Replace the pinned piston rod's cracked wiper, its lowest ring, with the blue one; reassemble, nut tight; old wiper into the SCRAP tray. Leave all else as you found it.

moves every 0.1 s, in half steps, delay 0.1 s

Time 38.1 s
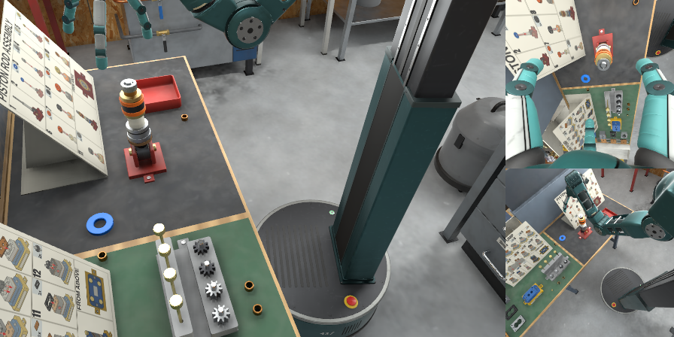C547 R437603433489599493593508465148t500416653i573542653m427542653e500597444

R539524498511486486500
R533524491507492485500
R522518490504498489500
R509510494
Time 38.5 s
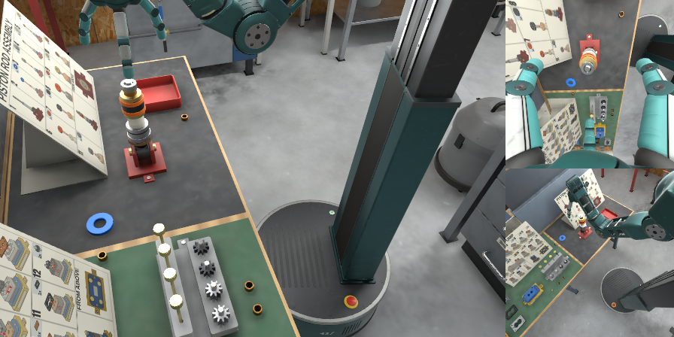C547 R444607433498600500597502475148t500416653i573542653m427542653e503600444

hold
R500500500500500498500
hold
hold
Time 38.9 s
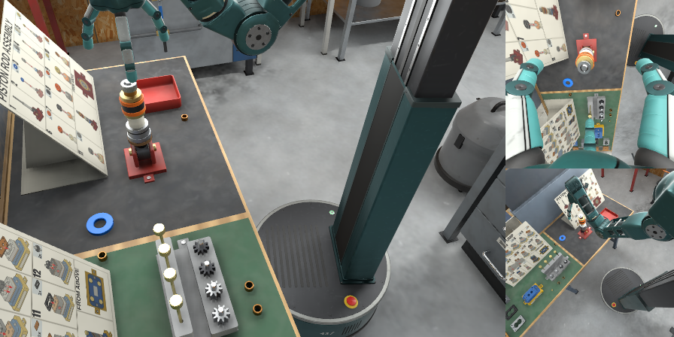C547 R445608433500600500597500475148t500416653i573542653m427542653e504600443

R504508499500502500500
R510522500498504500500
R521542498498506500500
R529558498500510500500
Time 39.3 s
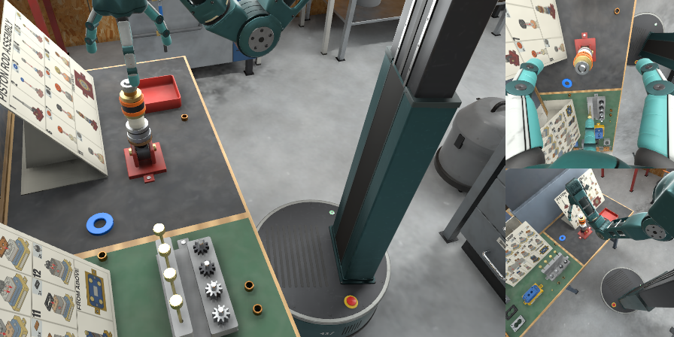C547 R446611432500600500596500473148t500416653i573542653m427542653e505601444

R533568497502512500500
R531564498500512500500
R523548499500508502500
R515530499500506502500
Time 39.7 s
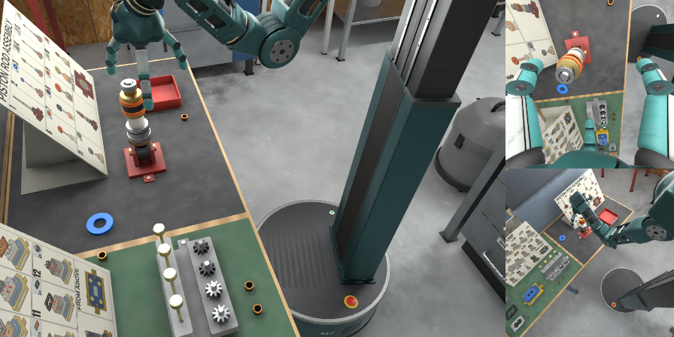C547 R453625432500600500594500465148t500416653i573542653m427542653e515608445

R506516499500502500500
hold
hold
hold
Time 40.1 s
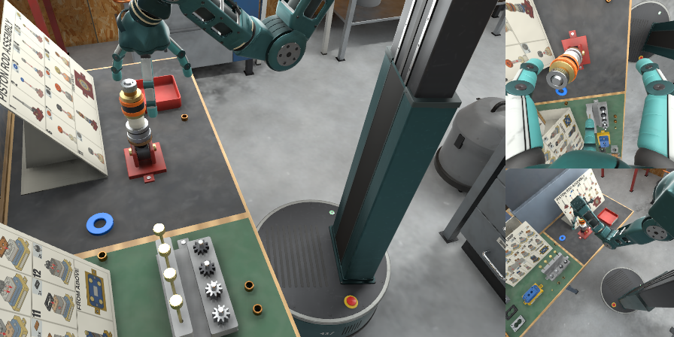C547 R454628432500600500593500464148t500416653i573542653m427542653e519610446

R513502486
R522504474
R515502468
R505500466
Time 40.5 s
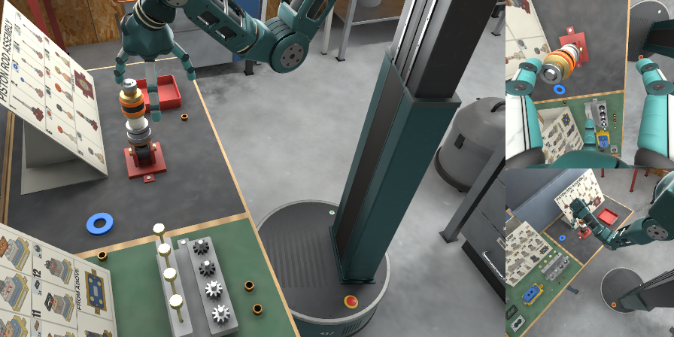C547 R457628429500600500593501464148t500412651i573542653m427542653e520611445

R503500468t500505502
R508502471t500507503
R514500481t500508503
R521500490
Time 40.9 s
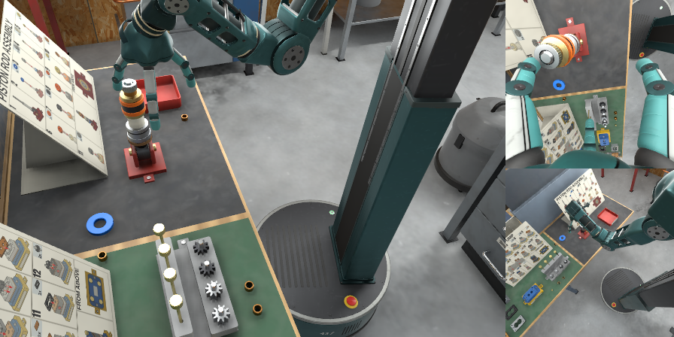C547 R458628422500600500593500464148t500415652i573542653m427542653e520610442

R524500503t500505502
R524500511t500503501
R522500521
R520500531t500501500
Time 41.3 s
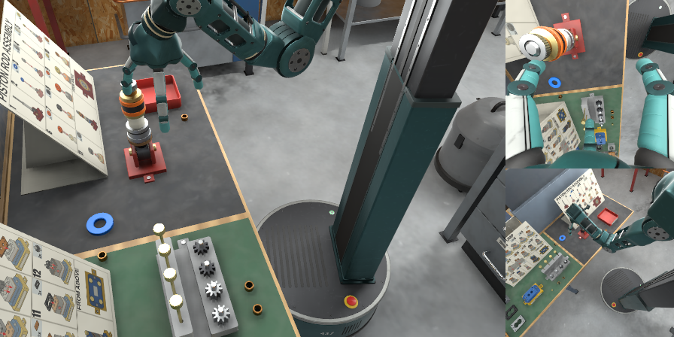C547 R462628422499600500594501466148t500418654i573542653m427542653e523611443

R517500543t500499500
R508502549t500495498
R495502544t500493497
R485500532t500491497
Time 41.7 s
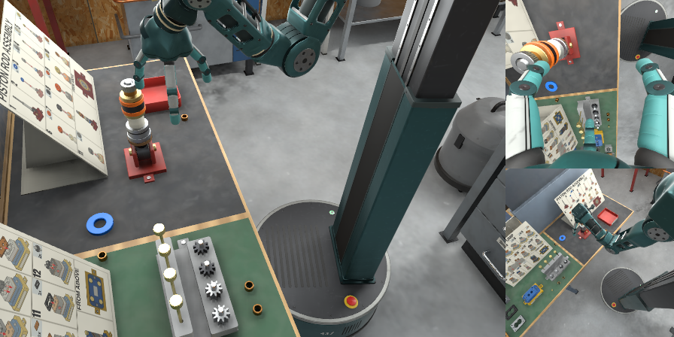C547 R465628430500600500594500465147t500423655i573542653m427542653e526614447

R478500518t500490497
R478500506t500493498
R480500496
R482498490
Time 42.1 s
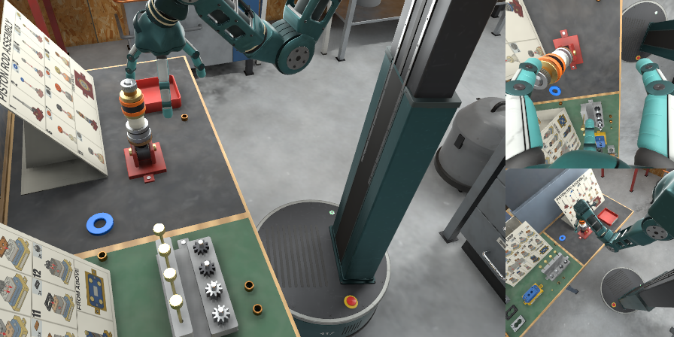C547 R461628432500600500593500464148t500413652i573542653m427542653e524613448

R483500484t500500499
R483500476t500501500
R486500468t500503501
R493500464t500505502
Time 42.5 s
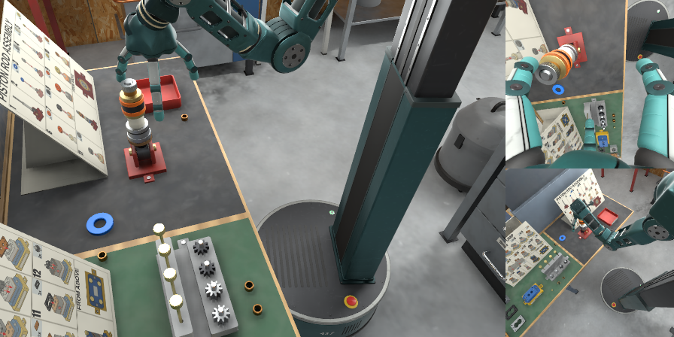C547 R457628429500600500593500463148t500410650i573542653m427542653e521611446

R501500467t500506503
R510500473t500507503
R516500483t500507503
R520500492t500506502
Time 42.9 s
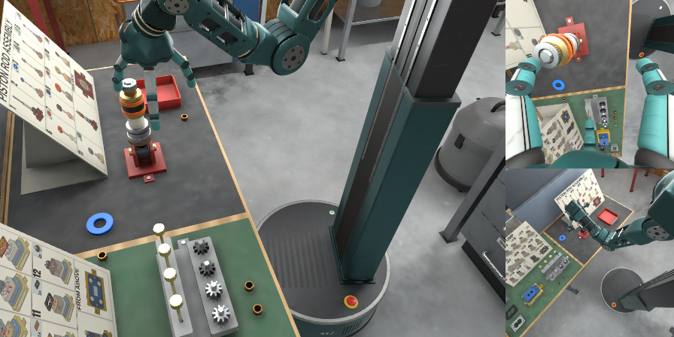C547 R458628422500600500593500464148t500415652i573542653m427542653e520610442

R522500503
R522500511
R522500521
R522500531
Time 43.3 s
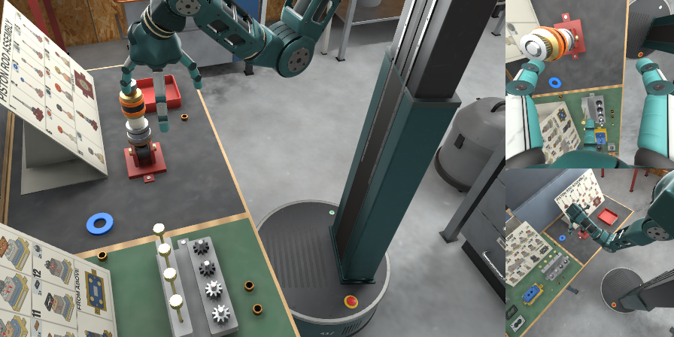C547 R461628422499600500594501466148t500418653i573542653m427542653e522611443

R517502543t500500501
R509504551t500496499
R496502546t500492498
R485500532t500491497
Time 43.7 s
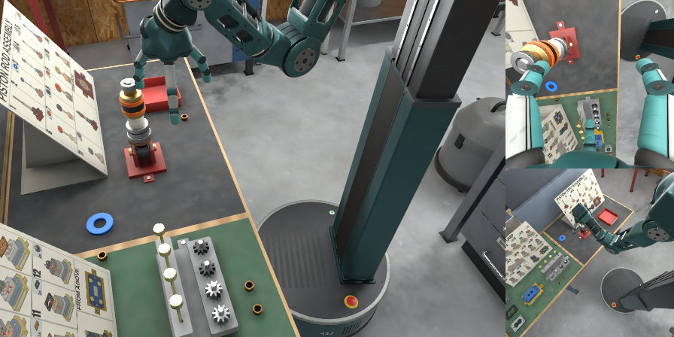C547 R465628429499600500594500465146t500424655i573542653m427542653e525613446

R478500516t500490496
R478500506t500494497
R480500498t500495498
R482500490t500497499
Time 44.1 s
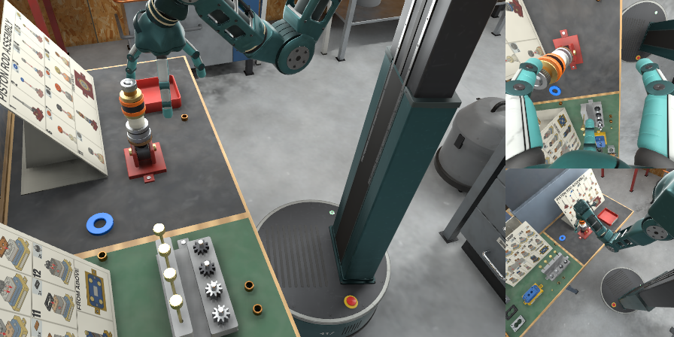C547 R460628432500600500593500464148t500413651i573542653m427542653e523613447

R481500482
R483500476t500502500
R486500468t500503501
R493500464t500505502
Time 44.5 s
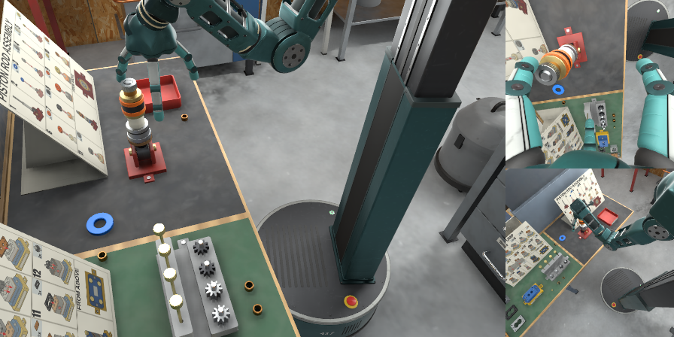C547 R457628429500600500593500463148t500410650i573542653m427542653e521611446

R501500465t500506503
R510500473t500507503
R515500485t500506502
R520500492t500505502
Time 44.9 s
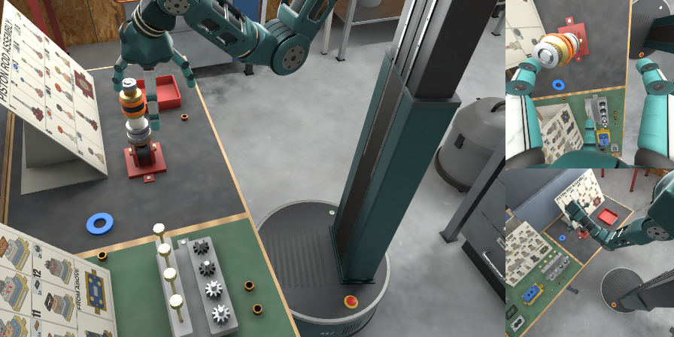C547 R457628422500600500593500464148t500414652i573542653m427542653e520610442

R522500503
R524500511
R524500521t500503501
R522500531
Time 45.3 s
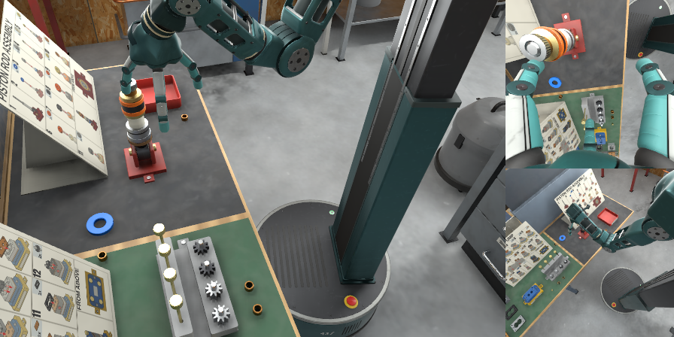C547 R461628422499600499594501466148t500417653i573542653m427542653e523611443

R517500543t500501500
R509502551t500497499
R496504546t500493498
R485502532t500491497
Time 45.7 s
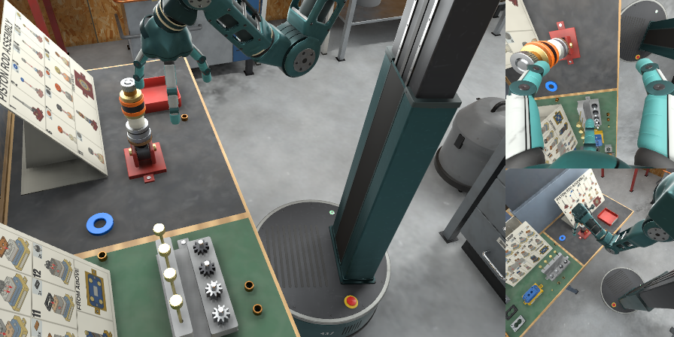C547 R465628429500600500594500465146t500424655i573542653m427542653e525613446

R478500516t500490496
R478500506t500495498
R480498496
R482498490
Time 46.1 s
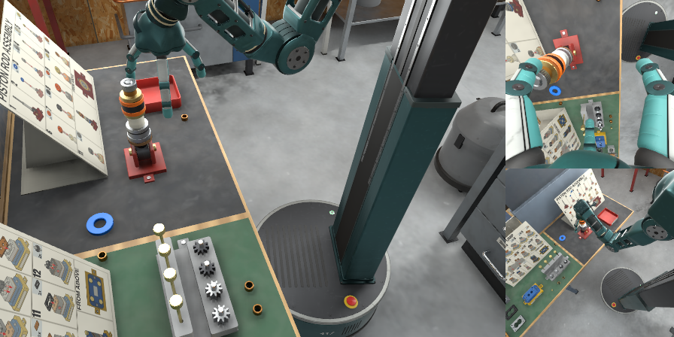C547 R461628432500600500593500463148t500414652i573542653m427542653e523613447

R481500482
R481500475t500501500
R488500477t500502501
Rt500504502
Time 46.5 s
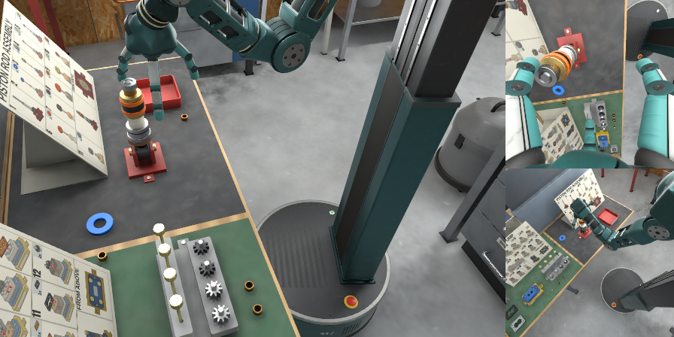C547 R457628430500600500593500463148t500412651i573542653m427542653e521611446

Rt500505502
Rt500506503
R502500498t500508503
R503500497t500509503
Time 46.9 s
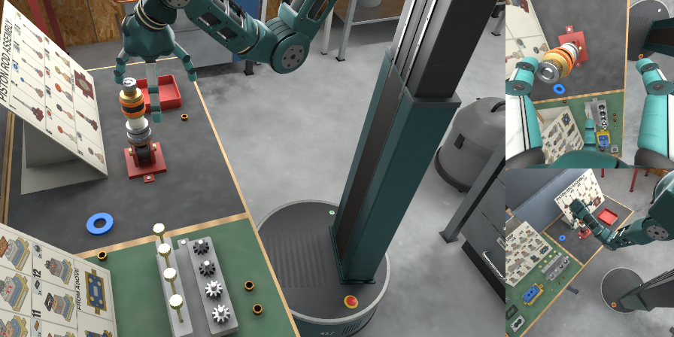C547 R457628429500600500593500463148t500411651i573542653m427542653e520611445

R501500484t500509503
R502500472t500509503
R505500466t500510503
R513500470
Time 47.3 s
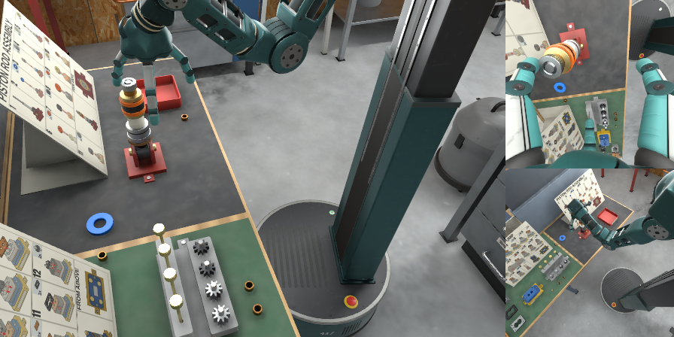C547 R456628426500600500593500463148t500413651i573542653m427542653e520610444

R519502479t500509503
R522502490t500508503
R524500503t500504502
R524500511t500501501
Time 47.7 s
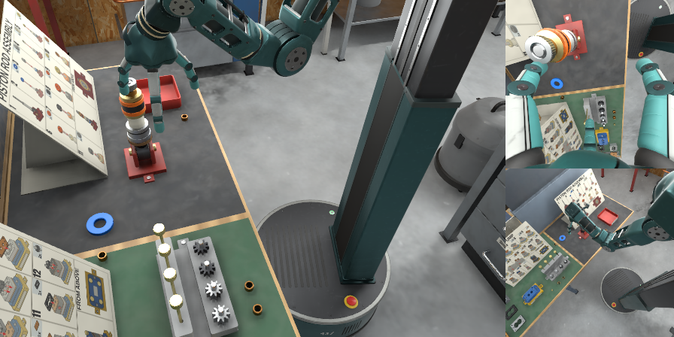C547 R459628422500600500593500464147t500422655i573542653m427542653e521610442

R522500521t500498499
R520500529t500497499
R514502538t500494498
R506502540t500491497
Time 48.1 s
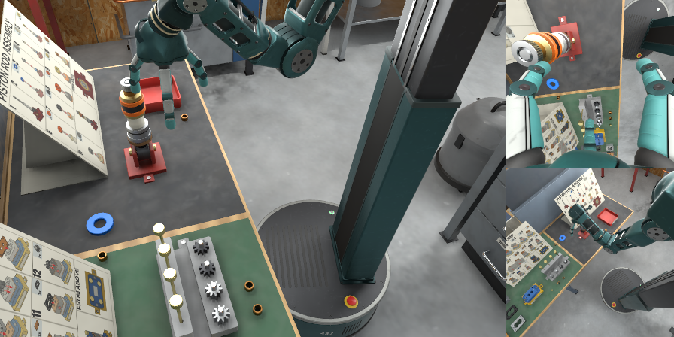C547 R464628425499600500594501465146t500424655i573542653m427542653e524612444

R496502536t500490497
R486500528t500488496
R480500518t500488496
R476498509t500490496
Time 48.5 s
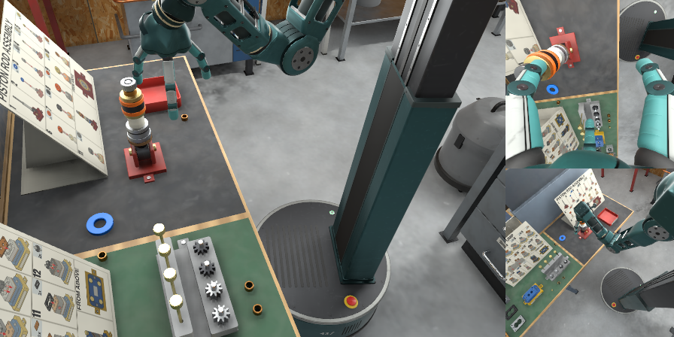C547 R464628432500600500593500464148t500419654i573542653m427542653e525614447

R476498499
R480500490
R481500482t500503501
R483498476t500505502
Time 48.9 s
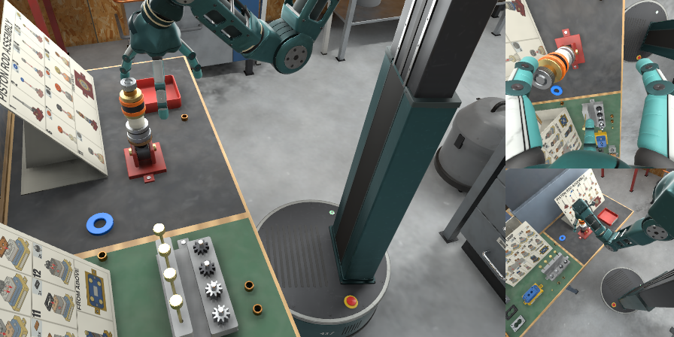C547 R459628431500600500593500463148t500410650i573542653m427542653e522612447

R488500469t500507503
R495502466t500507503
R503502468t500508503
R510500471t500509504
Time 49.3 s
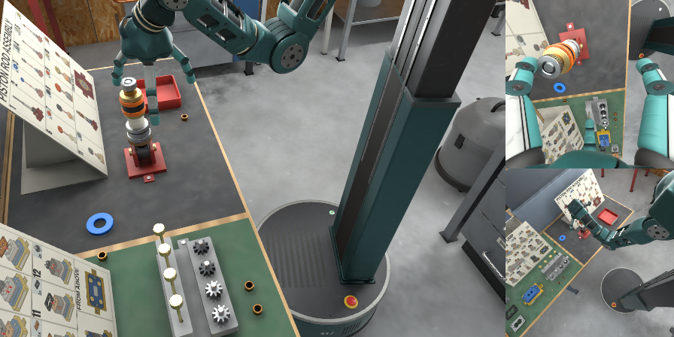C547 R456628426500600500593500463148t500411651i573542653m427542653e520610444

R516500481t500509504
R522500490t500508503
R524500501
R524500511
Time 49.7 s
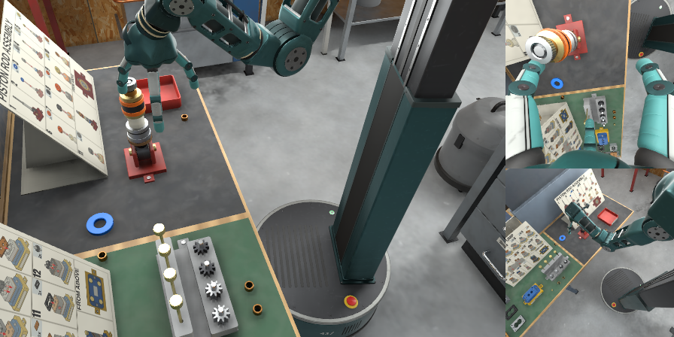C547 R459628422500600500593500464148t500418654i573542653m427542653e521610442

R522500521t500501500
R522502531t500499499
R516502540t500496498
R507502544500506498500t500493498
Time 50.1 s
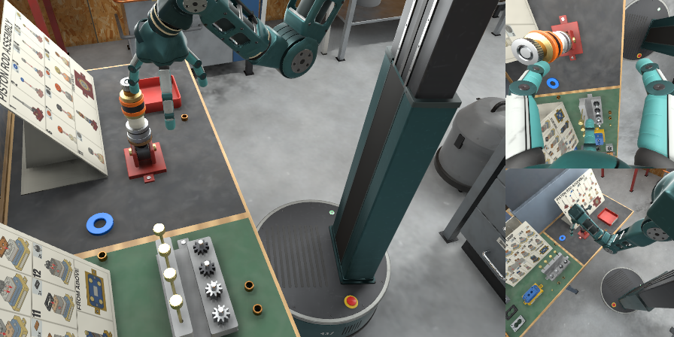C547 R464628424499600500594501466146t500424655i573542653m427542653e524612444

R494500538t500491497
R486500528t500489497
R480500516t500488496
R478500508t500490497
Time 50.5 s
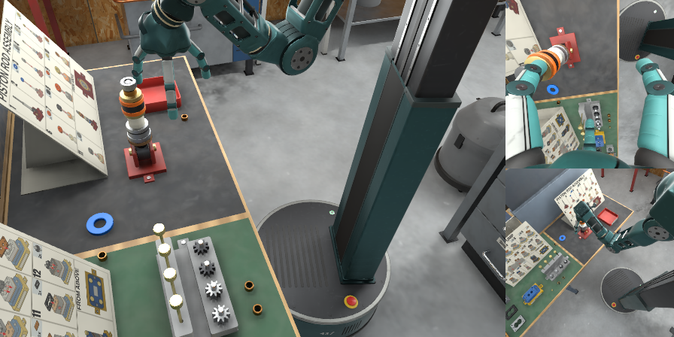C547 R464628432500600500593500464148t500419654i573542653m427542653e525613447

R476500499t500492497
R477498491
R481500484
R483500476t500501500
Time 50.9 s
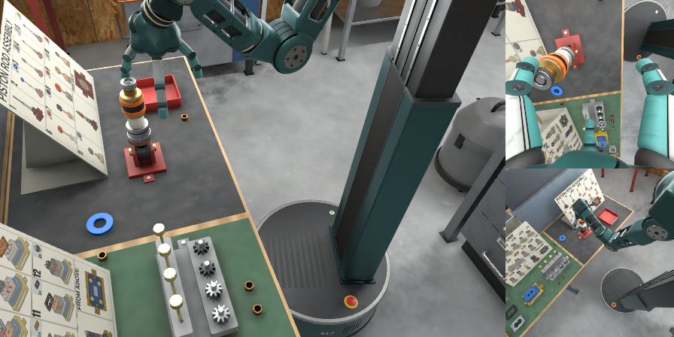C547 R459628431500600500593500463148t500410650i573542653m427542653e521612446

R488500469t500503501
R495500466t500505502
R502500470t500506502
R509500475t500508503
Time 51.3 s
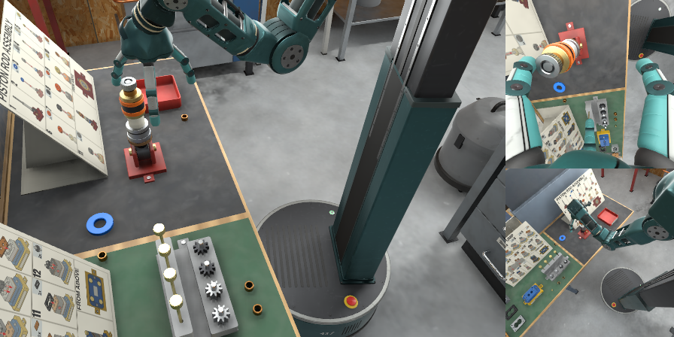C547 R457628424500600500593500463148t500410650i573542653m427542653e520610443

R516500483t500507503
R520500492t500507503
R522500503
R524500511t500504502
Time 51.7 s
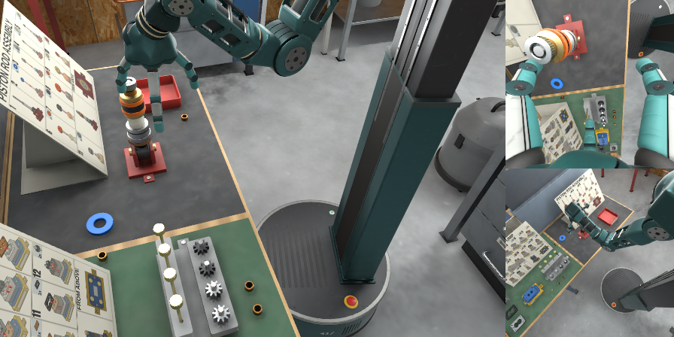C547 R459628422500600500593500464148t500416652i573542653m427542653e521610442

R524500521
R522502531
R517502543t500501500
R509504551t500497499
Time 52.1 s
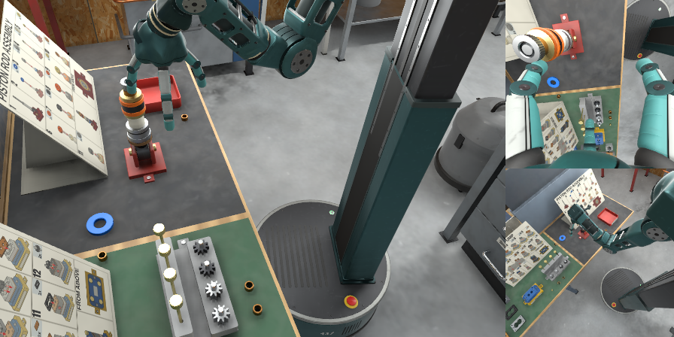C547 R464628423499600500594501467147t500422655i573542653m427542653e524612444

R497502544t500493497
R487500532t500491497
R480500518t500490496
R478500506t500494497
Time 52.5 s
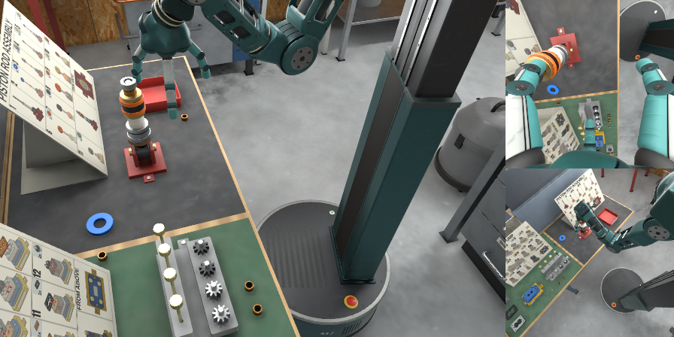C547 R463628432500600500593500464148t500418653i573542653m427542653e525613447

R480500498t500495498
R482500490t500497499
R481500482
R481500473
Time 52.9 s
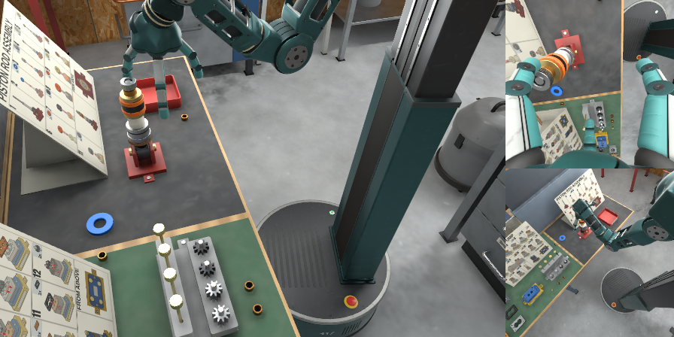C547 R459628431500600500593500463148t500412651i573542653m427542653e522612447

R485500466t500502501
R491500463t500504502
R501500465t500506503
R510500471t500507503
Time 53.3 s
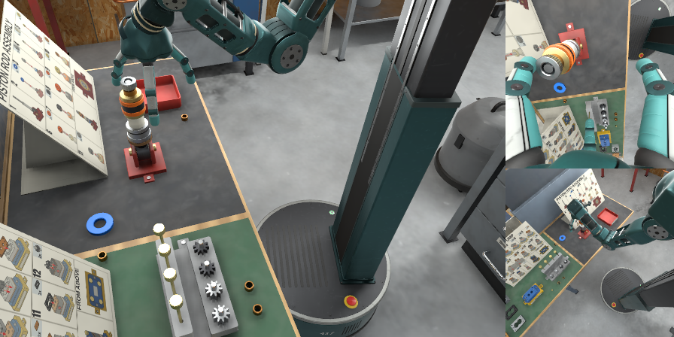C547 R456628425500600500593500463148t500410650i573542653m427542653e520610444

R518500483t500506503
R520500492t500506502
R522500503
R524500511
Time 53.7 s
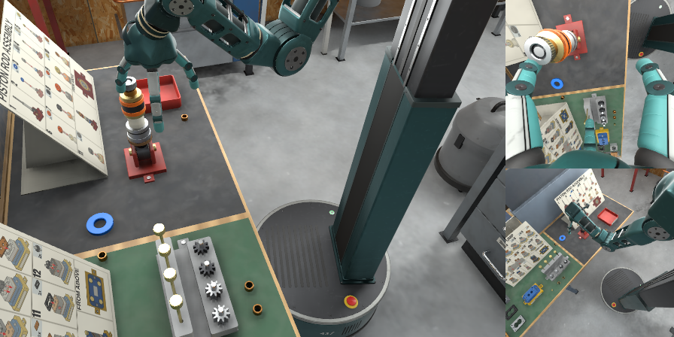C547 R459628422500600500593500464148t500415652i573542653m427542653e521610442

R526500520t500504501
R524500532
R519502543
R511504552t500498500
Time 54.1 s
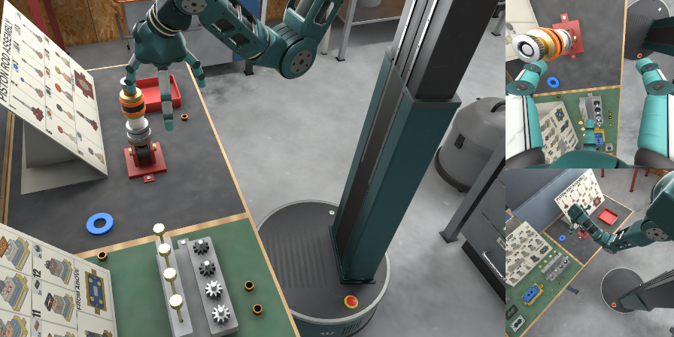C547 R464628423499600500594501467147t500423654i573542653m427542653e524612444

R497502544t500493498
R485500532t500492498
R481500514t500492498
R481500504t500496499
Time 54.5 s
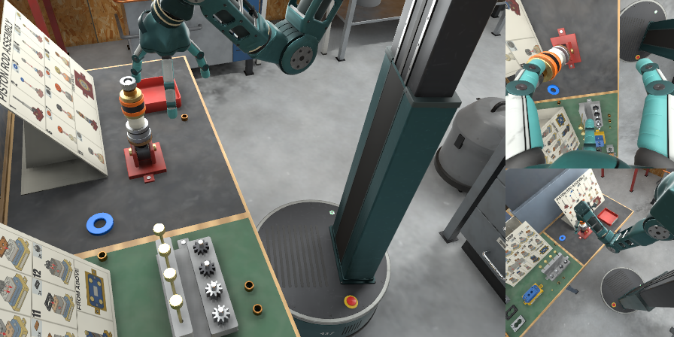C547 R463628432500600500593500464148t500417653i573542653m427542653e525613447

R482500496t500499500
R481500492t500501500
R481500484t500502500
R483500476
